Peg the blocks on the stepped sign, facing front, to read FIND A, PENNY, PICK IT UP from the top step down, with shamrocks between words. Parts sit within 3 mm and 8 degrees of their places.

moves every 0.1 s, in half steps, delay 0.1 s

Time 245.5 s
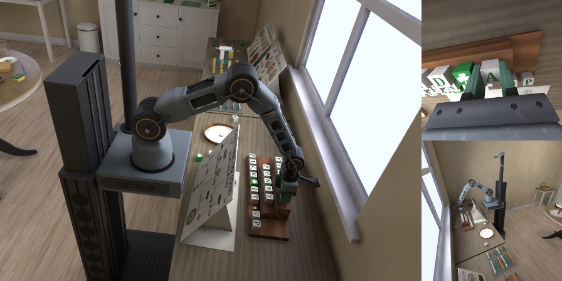C536 R588711452508600499493500400027e529598458

hold
hold
R500504500500502500510
R500502500500502500506
hold
hold
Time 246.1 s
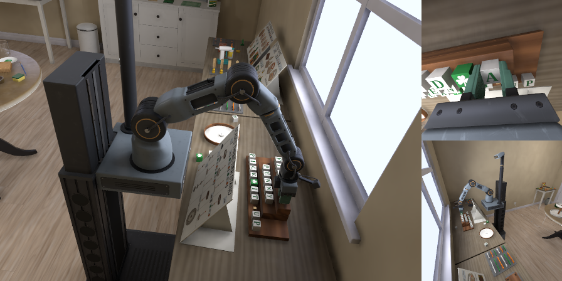C536 R588712452509600499492499400027e530598458

hold
hold
hold
R500474500
R499448502500500500511
R487430514
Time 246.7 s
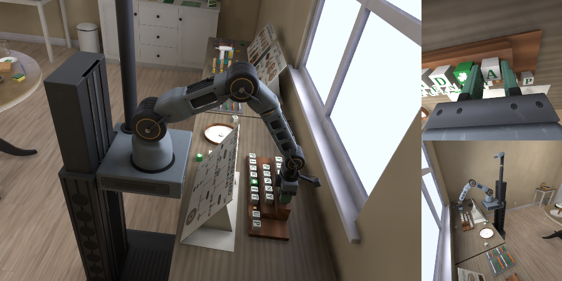C536 R588708452509600499492499400033e529597458

R470420528500498502500
R450416547
R435418563501496504500
R427422572501494506500
R424426574500494508500
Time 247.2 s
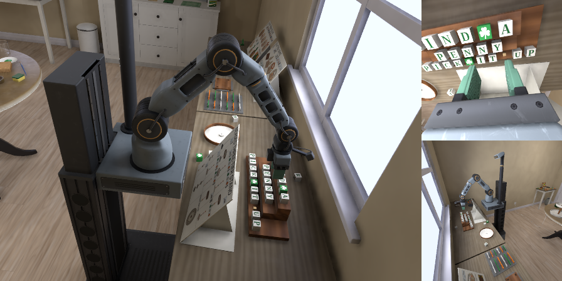C536 R575686464507600499495500400044e514579463

R422428575500494508500
R420428575500494508500
R418434576500492508500
R415446581500492510500
R412466586500494510500
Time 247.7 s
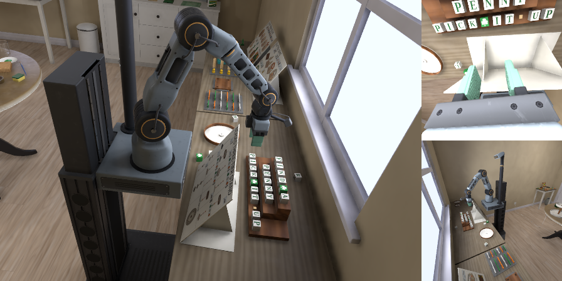C536 R556669483502600499500499400044e491566469

R408488588500494508500
R406512587502492508500
R408530585502492508500
R410538586500494508500
R408542586500494510500
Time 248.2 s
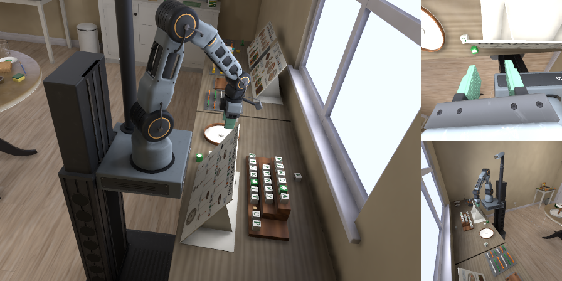C536 R529669509494600499507499400044e480563473

R413552581500494510500
R421568573500494508500
R441592554500494508500
R461614534500494508500
R480626517502494508500
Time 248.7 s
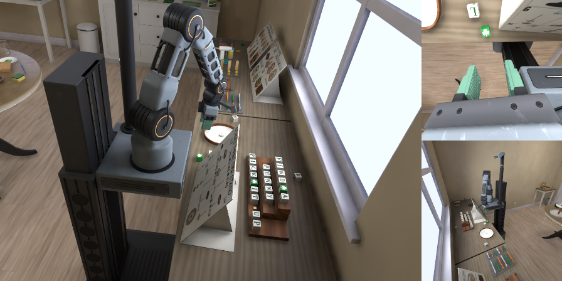C536 R509688528487599497513499401044e484568489

R493628506501494506500
R498624499
R500614498500498502500
R500586498
R500554498
